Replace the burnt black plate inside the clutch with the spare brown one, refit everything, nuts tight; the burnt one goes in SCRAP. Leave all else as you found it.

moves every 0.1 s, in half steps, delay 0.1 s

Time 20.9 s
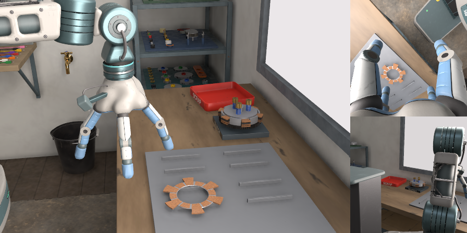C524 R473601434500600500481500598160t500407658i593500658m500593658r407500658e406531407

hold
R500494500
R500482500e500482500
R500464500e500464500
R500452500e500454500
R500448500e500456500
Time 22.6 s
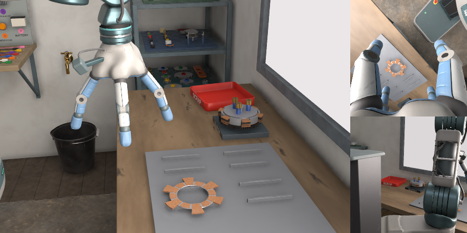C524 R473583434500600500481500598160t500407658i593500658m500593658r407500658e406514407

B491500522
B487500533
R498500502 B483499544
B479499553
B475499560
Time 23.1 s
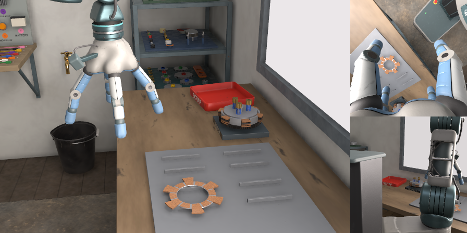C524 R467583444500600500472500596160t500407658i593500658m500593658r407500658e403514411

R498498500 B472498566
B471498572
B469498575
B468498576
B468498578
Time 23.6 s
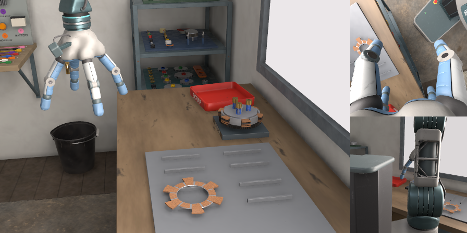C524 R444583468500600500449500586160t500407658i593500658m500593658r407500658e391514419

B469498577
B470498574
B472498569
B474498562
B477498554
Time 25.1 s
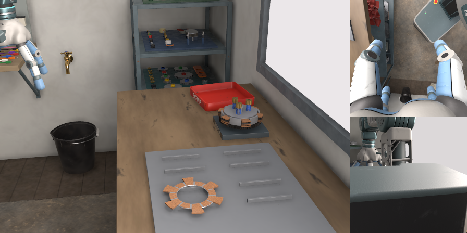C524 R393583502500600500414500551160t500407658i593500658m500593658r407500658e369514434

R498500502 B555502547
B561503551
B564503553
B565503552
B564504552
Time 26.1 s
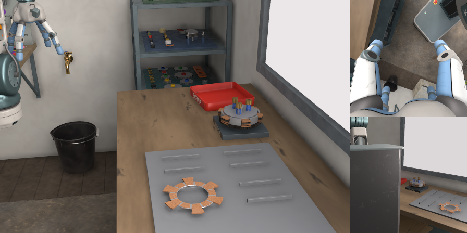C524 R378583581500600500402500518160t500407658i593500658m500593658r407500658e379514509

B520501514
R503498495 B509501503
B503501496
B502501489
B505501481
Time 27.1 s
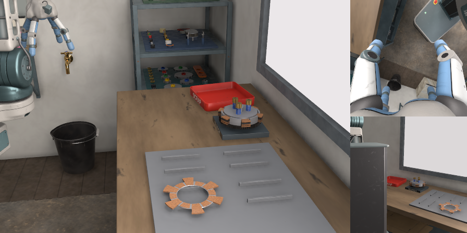C524 R387583593500600500403500524160t500407658i593500658m500593658r407500658e384514521

B519500437
B521499431
B523499425
B525499421
R502500498 B526498418
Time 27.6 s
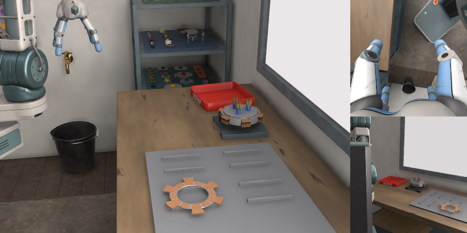C524 R415583590500600500411500545160t500407658i593500658m500593658r407500658e396514520

B526498414
B526498412
B527498412
B528497412
B528497412
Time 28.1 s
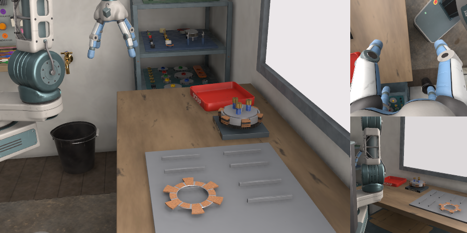C524 R450583575500600500429500570160t500407658i593500658m500593658r407500658e410514515

B527497415
B526497419
B525497422
B524498426
B523498431
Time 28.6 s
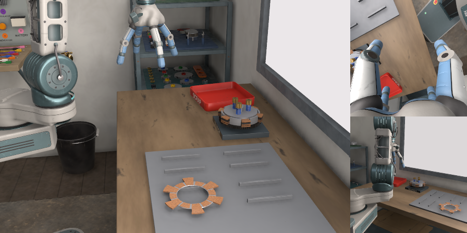C524 R480583551500600500454500589160t500407658i593500658m500593658r407500658e423514506

B521498436
R500500502 B519498441
B517498448
B515498455
B513499463
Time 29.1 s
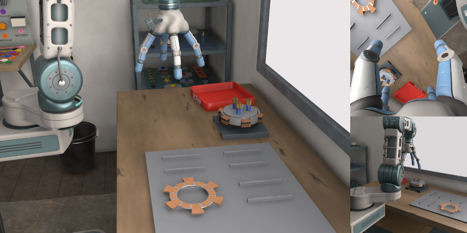C524 R496583526500600500477500597160t500407658i593500658m500593658r407500658e431514496

R498500500 B511499470
B509499476
B506499482
R500500502 B503499490
hold
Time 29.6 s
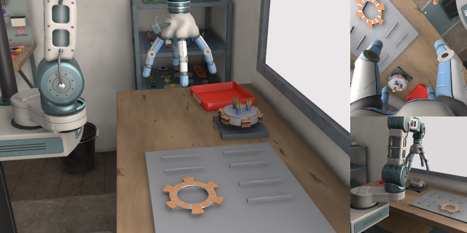C524 R502583514500600500488500599160t500407658i593500658m500593658r407500658e434514492

hold
hold
R505504503500512500500t500504500i496500500m500496500r504500500 B500500500
R512506508500528500500t500512500i488500500m500488500r512500500
R524510515500552500500t500512500
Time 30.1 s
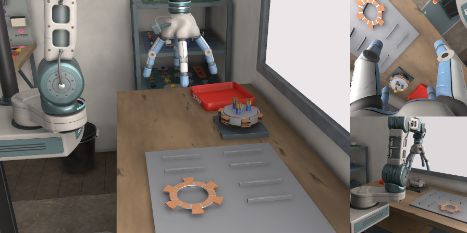C524 R503584514500600500491500600160t500408658i592500658m500592658r408500658e435514492

R535514521500574500500t500511499i489500499m500489499r511500499
R545518527500594500500t500511499i490500499m500490499r510500499
R550518530500606500500t500512500i489500500m500489500r511500500
R552518529500610500500t500512500i488500500m500488500r512500500
R552520529500612500500t500506500i495500500m500495500r505500500
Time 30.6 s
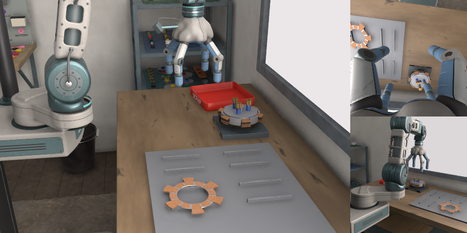C524 R513587520499600500559500581128t500428657i575500657m500575657r425500657e445515498

R552522531500614498500t500504500i495500500m500495500r505500500
R552522531500614498500t500504500i494500500m500494500r506500500
R552522531500612498500t500516499i476500499m500476499r524500499e550516530
R552522529500612498500t500505500i492500500m500492500r507500500
R550522530500612498500t500496500i503500500m500503500r497500500
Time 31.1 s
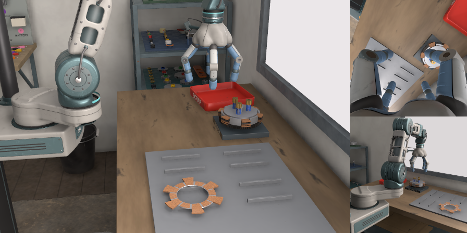C524 R527593528499600500599500489103t500440657i561500658m500561658r439500658e459519507

R550522532500612500500
R552522531502612500500
R552522529500614498500
R552520531500614498500
R551520534500612498500
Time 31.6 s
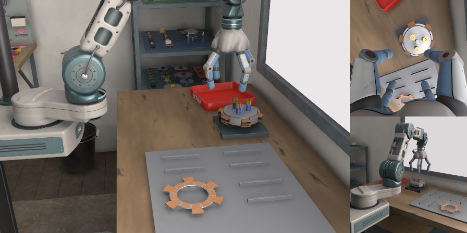C524 R541599536499600500540500409109t500436657i564500658m500564658r436500658e472524517

R552520529500612498500
R552520529500612498500e544538533
R547518528500602498500e541538528
R540514524500586498500e533534527
R526510517500562498500
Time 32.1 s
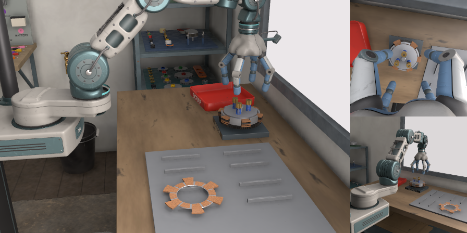C524 R554604544499600500444500417109t500436657i564500658m500564658r436500658e485534527

R517508511500538498500
R509504504500518500500
hold
hold
hold
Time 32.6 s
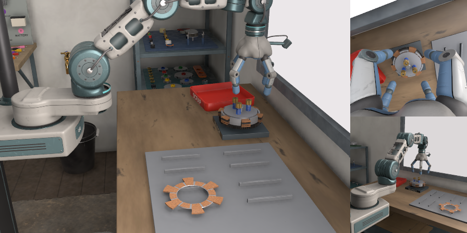C524 R559606546499600500420499440109t500436657i564500658m500564658r436500658e489538530

hold
hold
hold
Rt500512500i488500500m500488500r512500500
R498502500500498498500t500513500
R498502500500496498500t500512500i488500500m500488500r512500500
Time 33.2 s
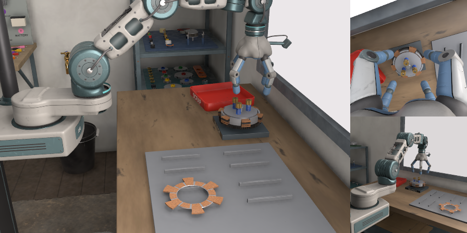C524 R559606546500600500420500440098t500442657i559500658m500559658r441500658e489538530

R498502502500492500500t500512500i488500500m500488500r512500500
R500504502500492500500t500512500i488500500m500488500r512500500
R501504504500490500500t500512500i488500500m500488500r512500500
R499502504500490500500t500512500i487500500m500487500r513500500
R498504502500490500500t500512500i487500500m500487500r513500500
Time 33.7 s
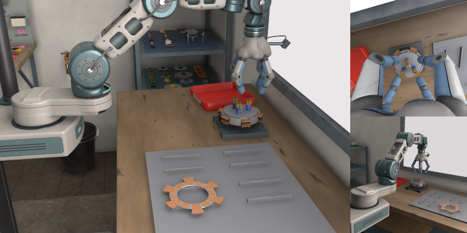C524 R558607547500600500425500434061t500461657i541500658m500541658r459500658e488538530

R498506502500490500500t500512500i487500500m500487500r513500500
R498506502500490500500i490500500m500490500r510500500
R499506504500490500500t500510496i483500493m500483493r517500493
R499508504500490500500t500504500i495500500m500495500r505500500
R498510502502492500500t500510495i483500492m500483492r517500492
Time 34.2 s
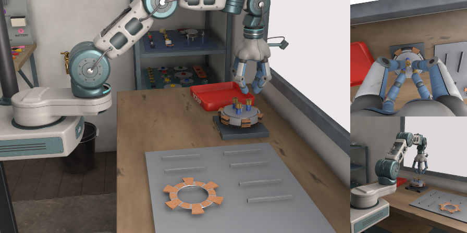C524 R558609548500600500431500427025t500477656i521500655m500521655r479500655e488538531

R498512502502494500500t500521488i469500480m500469480r531500480
R500514500500496500500t500503499i495500498m500495498r505500498
R500516502500496500500t500507497i488500493m500487493r512500493
R500520502t500489506i511500506m500510506r489500506
R500522500i513500506m500512506r487500506
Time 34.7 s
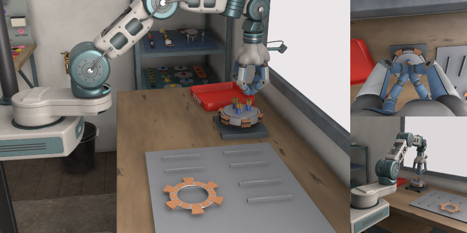C524 R558613548500600500435500424005t500487652i510500651m500511651r490500651e488538531

R498524500t500491505i513500506r487500506
R500524500
R500520500
R500516500
R500508500
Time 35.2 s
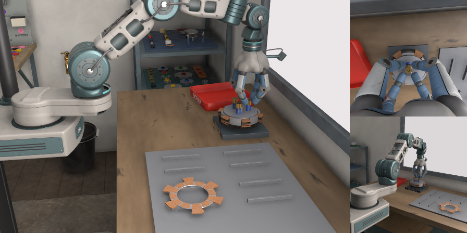C524 R558618549500600500435500424027t500477658i523500657m500523657r477500657e489539531

hold
hold
R500500500500496500500t500505500i495500500m500495500r506500500
R500500500500492500500i490500500r510500500
R502500500500492500500t500506500i495500500m500495500r505500500
R502500500500492500500t500506500i495500500m500495500r505500500
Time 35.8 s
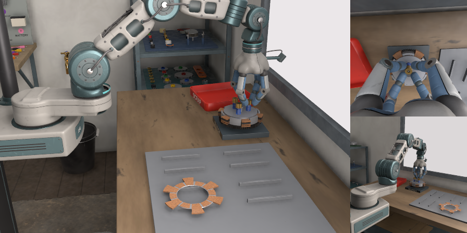C524 R558619549500600500437500422020t500481658i519500657m500520657r481500657e489539531

R500500500500490500500t500501500i501500500m500495500r500500499
R500500498500480500500t500504497i492500496m500494496r508500496
R500500498500444500500t500508494i485500492m500487492r515500492
R500500500500404500500t500509495m500488493
R500498500500386500500t500509496m500488494r515500493
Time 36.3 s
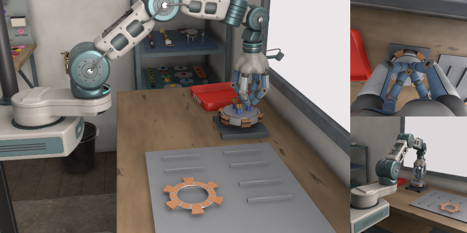C524 R558619548500600500456500410014t500483657i516500657m500517657r483500657e490540530

R500498500500382500500t500510496i485500492m500486493r516500492
R500498498500380500500t500511495i483500491m500485492r518500491e501510487
R500498498500380500500t500511494i482500490m500484491r519500490
R500498498500380500500
R500498500500380500500
